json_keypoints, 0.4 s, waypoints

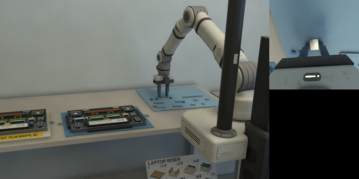R 684 77 840, 0 -1 -100, 8 -100 1, 38. Base. Camera -994 756 1430, 91 -28 -30, -28 -96 1
{"arm": {"points": [684.2, 77.7, 959.8, 682.0, 105.7, 839.6, 686.9, 48.1, 840.0]}, "base": [0.0, 0.0, 0.000]}

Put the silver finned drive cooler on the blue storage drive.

{"arm": {"points": [684.5, 77.9, 959.2, 683.0, 98.3, 839.0, 686.5, 55.7, 839.3]}, "base": [0.1, 0.0, 0.000]}
